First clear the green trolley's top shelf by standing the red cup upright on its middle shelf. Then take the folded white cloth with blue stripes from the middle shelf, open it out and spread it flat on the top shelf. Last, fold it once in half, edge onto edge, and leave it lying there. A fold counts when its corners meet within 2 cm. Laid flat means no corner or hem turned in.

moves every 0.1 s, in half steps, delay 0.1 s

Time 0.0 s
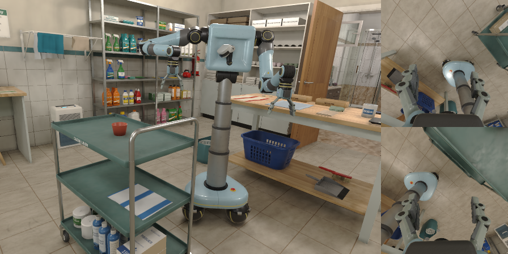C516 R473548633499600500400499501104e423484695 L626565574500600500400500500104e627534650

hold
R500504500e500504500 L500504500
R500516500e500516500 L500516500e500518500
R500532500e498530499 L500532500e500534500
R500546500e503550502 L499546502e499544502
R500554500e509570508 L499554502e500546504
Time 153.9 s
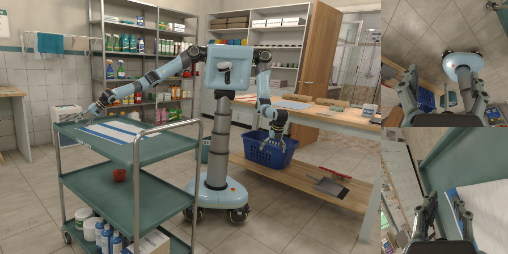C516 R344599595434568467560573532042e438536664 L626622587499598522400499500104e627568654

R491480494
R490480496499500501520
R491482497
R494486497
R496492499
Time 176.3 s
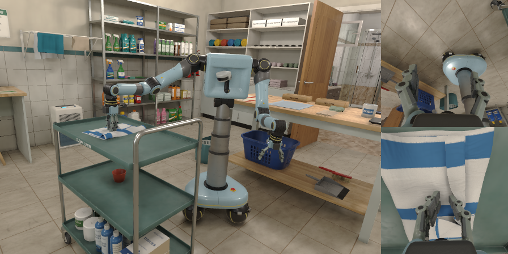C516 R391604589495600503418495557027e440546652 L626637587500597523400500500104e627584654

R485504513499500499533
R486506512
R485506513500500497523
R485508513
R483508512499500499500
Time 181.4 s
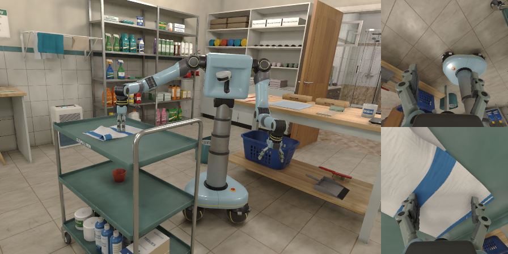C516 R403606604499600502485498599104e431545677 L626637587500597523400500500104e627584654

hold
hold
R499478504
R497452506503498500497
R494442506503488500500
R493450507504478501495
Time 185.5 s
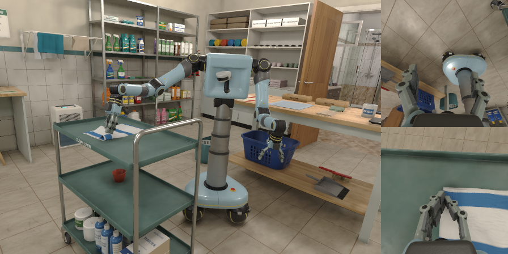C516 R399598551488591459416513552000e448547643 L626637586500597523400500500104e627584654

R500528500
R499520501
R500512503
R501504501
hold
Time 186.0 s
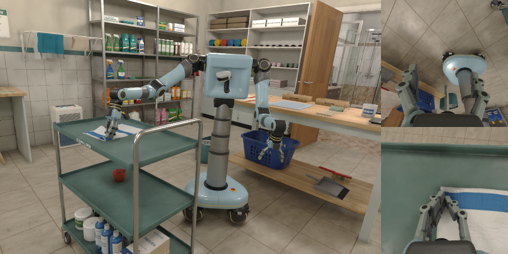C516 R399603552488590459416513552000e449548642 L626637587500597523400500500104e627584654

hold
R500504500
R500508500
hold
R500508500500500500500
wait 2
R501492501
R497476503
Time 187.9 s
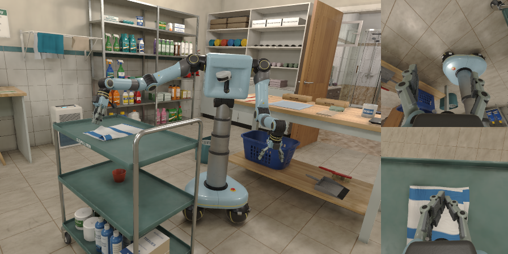C516 R373590573486587453416514552000e433540660 L626637587500597523400500500104e627584654

R500500500500500500500
hold
hold
R491520489492498503500
R483540480483496506500
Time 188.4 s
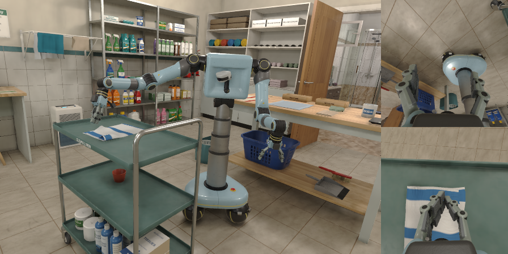C516 R373590572486587452416515552000e434541659 L626637587500597523400500500104e627584654

R483548480482496507500
R487544487485498507500
R494536494490500507500
R497526500494500506500
R500512500
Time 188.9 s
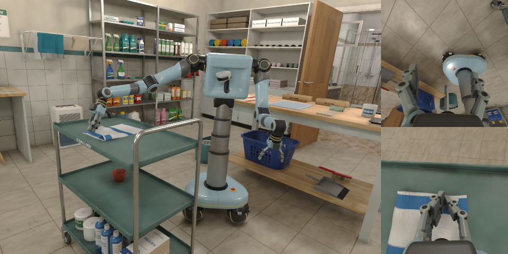C516 R369601569483579442414516548000e436543657 L626637586500597523400500500104e627584654

hold
R500506500
hold
hold
R500504500504500496500
R500504500507500493500
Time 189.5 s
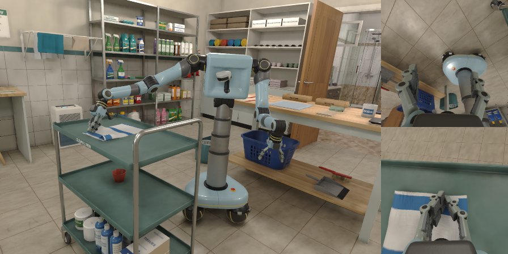C516 R369602569482578441414516548000e437544657 L626637587500597523400500500104e627584654

R496504504506500494500
R489502509
R485502510
R487502510
R493502507
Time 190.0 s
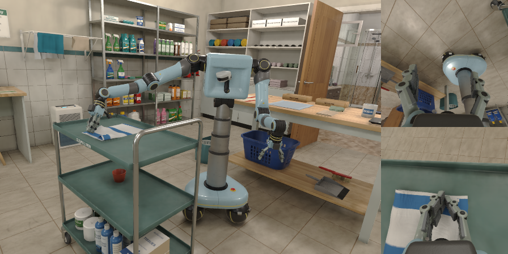C516 R367602570485581443414518548000e437538650 L626637587500597523400500500104e627584654

R496502504
hold
hold
R499486501
R501472499
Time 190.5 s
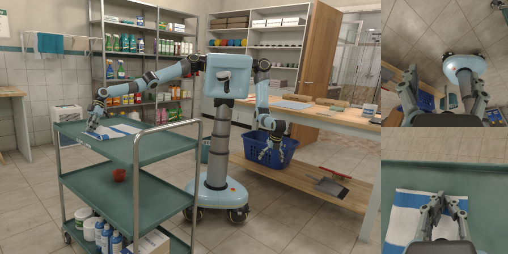C516 R366602571485581443414518548000e437538651 L626637587500597523400500500104e627584654

R520464486
R542466468
R559478454
R567492442
R571500438
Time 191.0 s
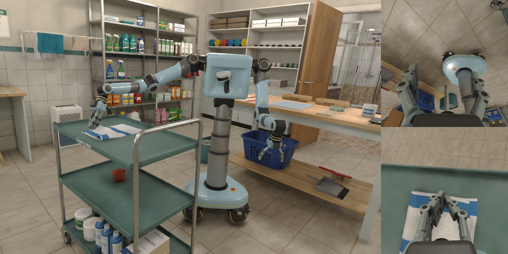C516 R374595565484581444414517549000e437543655 L626637587500597523400500500104e627584654

R568500441
R555508455
R536516471
R518522487
R504522499
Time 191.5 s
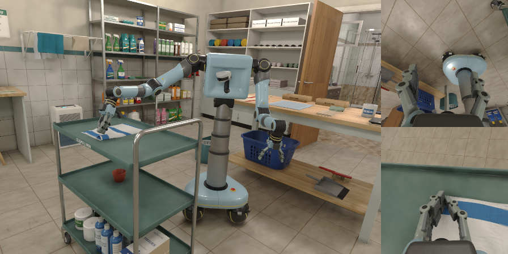C516 R390597551484581443414517548000e444548649 L626637586500597523400500500104e627584654

R493518507
R489510509
R489506509
R492504509
R493508507
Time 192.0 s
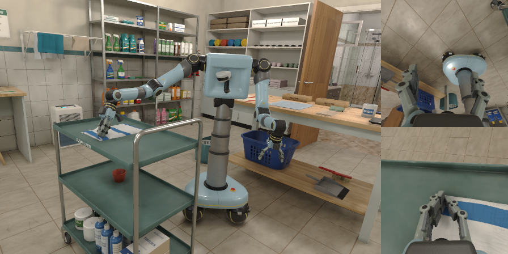C516 R388601552485581443414518548000e444548649 L626637586500597523400500500104e627584654

R496510504
R500508503
hold
hold
R493506507503502503517
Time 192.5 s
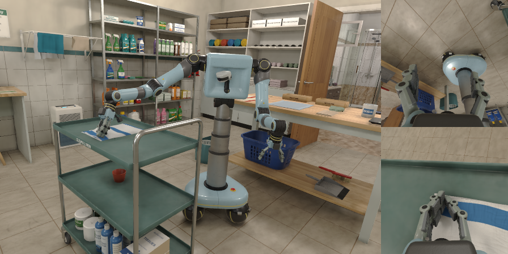C516 R387602553484581443414518548000e444548649 L626637587500597523400500500104e627584654

R487506513504504504535
R483508514
R483508514503502503540
R486508514504504504533
R487508513507506507537
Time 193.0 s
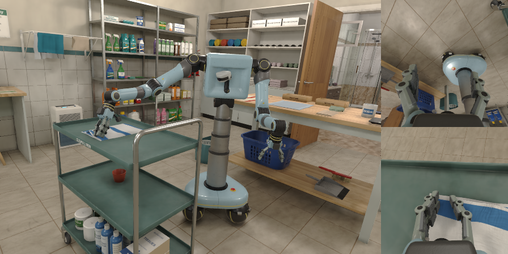C516 R384602555481581445415515550032e443548650 L626637587500597523400500500104e627584654

R486506512507506507500
R485506510506504506526
R483508512504504504500
R483508512503504506526
R483508509
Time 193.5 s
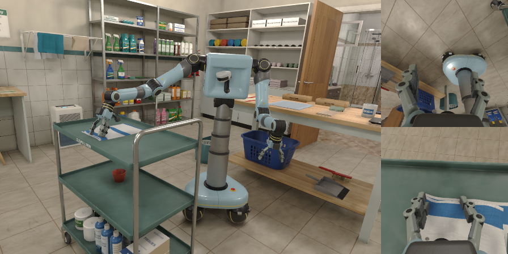C516 R380604559474583450417507555086e443548650 L626637587500597523400500500104e627584654

R485510507503502503500
R490508504
hold
hold
hold
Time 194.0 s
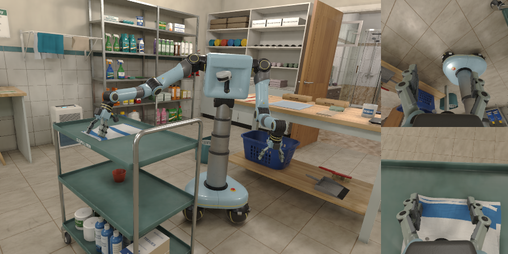C516 R377604560473583451417506556100e443547649 L626637587500597523400500500104e627584654

hold
R499494501
R500480503
R500466508
R503456520504500499500
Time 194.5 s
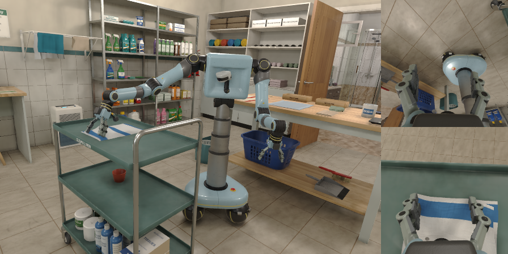C516 R377602560472583451417505556103e441547651 L626637586500597523400500500104e627584654

R508454535515502493500
R509454548527504490500
R509454559531506488500
R511450566532506487500
R511448569534506485500
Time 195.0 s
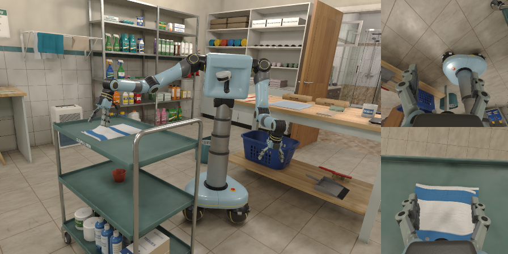C516 R379589572477592469420500559104e437542655 L626637586500597523400500500104e627584654

R512448568534506485500
R514448569534506485500
R514450569534506485500
R509456559528504488500
R509466545523504491500
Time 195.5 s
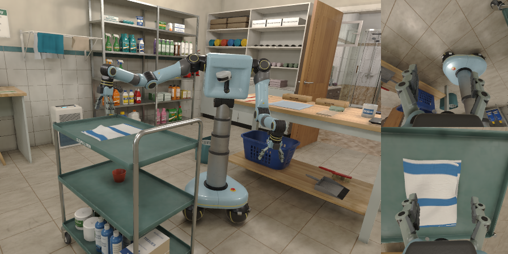C516 R382576590488599498422492562104e434535654 L626637587500597523400500500104e627584654

R505480527514502494500
hold
hold
hold
R497508500497500500488
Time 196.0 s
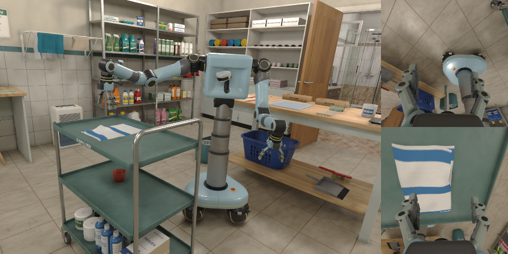C516 R383572595492599507423489562104e434534653 L626637586500597523400500500104e627584654

R491518497492500500468
R487526496487502502500
R486532495484502502460
R484534493483500500468
R483534495483500500462
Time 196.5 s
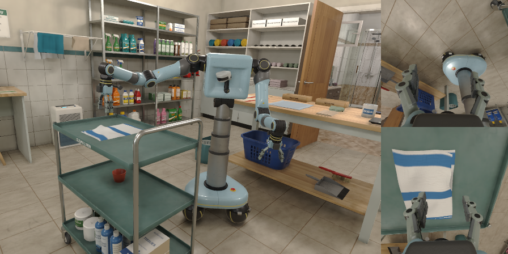C516 R380579593491600497423495564062e432536658 L626637587500597523400500500104e627584654

R483534495483500500500
R483532495483500503471
R486530495483500503500
R489528495483500500474
R487528496486500500500
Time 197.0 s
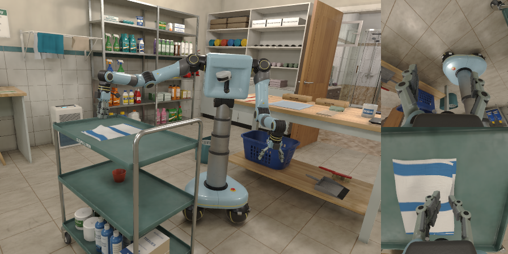C516 R376587592490598483423503564014e430538664 L626637586500597523400500500104e627584654

R489528497490500502500
R493534499493500502500
R496536499
R497538500
R500538500
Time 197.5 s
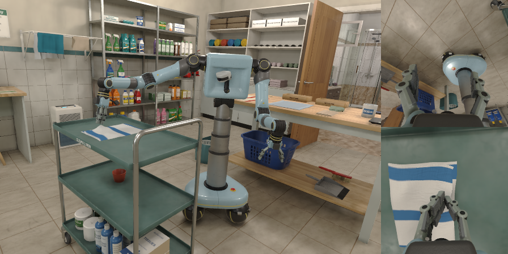C516 R373597591489596475423508564000e431541666 L626637587500597523400500500104e627584654

R500534500
R500524500
R503512500
hold
hold
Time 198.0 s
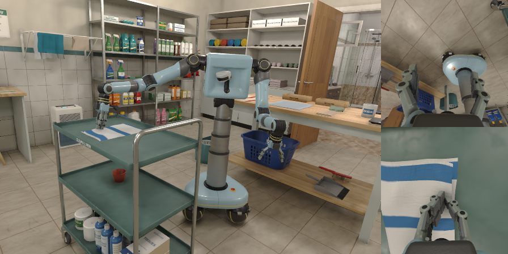C516 R373603591489596474423508563000e433542664 L626637587500597523400500500104e627584654

R500492500
R501476501501500499510
R506458506500500500506
R514450514503500500520
R522456521508500500500
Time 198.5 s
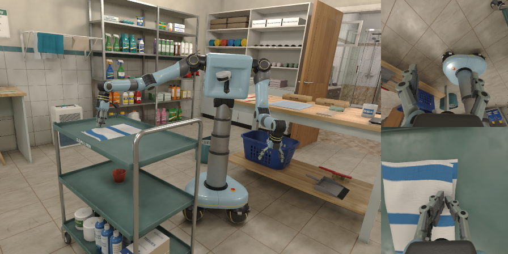C516 R374597592489596475423508564002e430540669 L626637586500597523400500500104e627584654

R527462524514500500534
R534464528517500500500
R539462532516500498528
R540462536516500498500
R540462536518500498530
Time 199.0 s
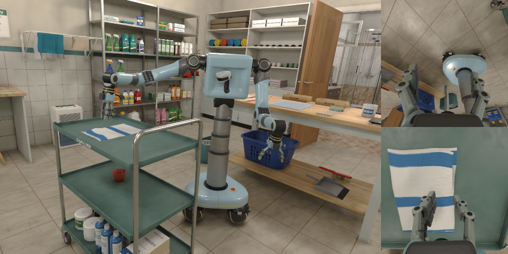C516 R382587598489599487423499564050e425533677 L626637587500597523400500500104e627584654

R540462536518500498500
R540460536516500498526
R542460538516500498500
R539462538517500497523
R534468531516500498500
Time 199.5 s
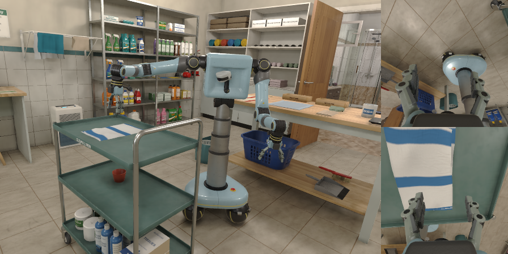C516 R393577608489599502423490563097e421518683 L626637587500597523400500500104e627584654

R529474522513500498500e494436506
R517484514e497460497
Re500486497
hold
hold
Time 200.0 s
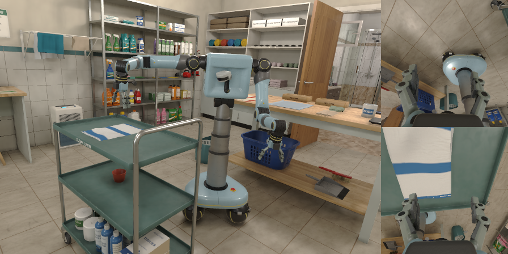C516 R398572611489599509423486562103e420509684 L626637587500597523400500500104e627583654

hold
hold
R500500500
hold
hold
hold
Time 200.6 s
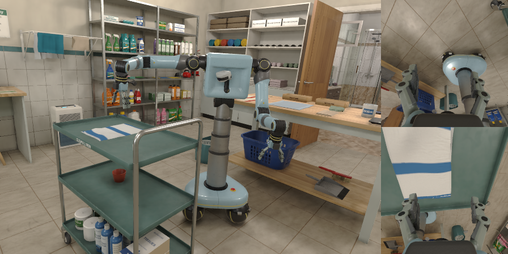C516 R398572611489599509423486563103e420509684 L626637587500597523400500500104e627583654

hold
hold
hold
hold
hold
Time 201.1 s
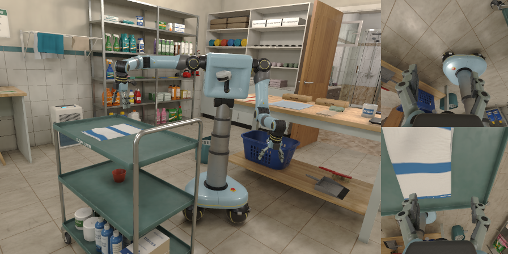C516 R398572611489599509423486563103e420509684 L626637587500597523400500500104e627583654

hold
hold
hold
hold
hold
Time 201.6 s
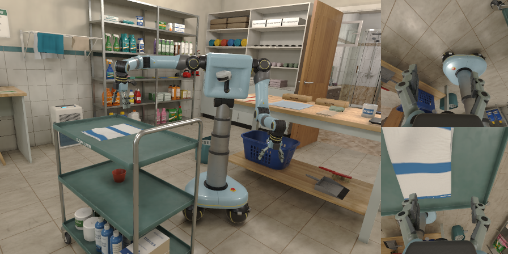C516 R398572611489599509423486563103e420509684 L626637587500597523400500500104e627583654

done
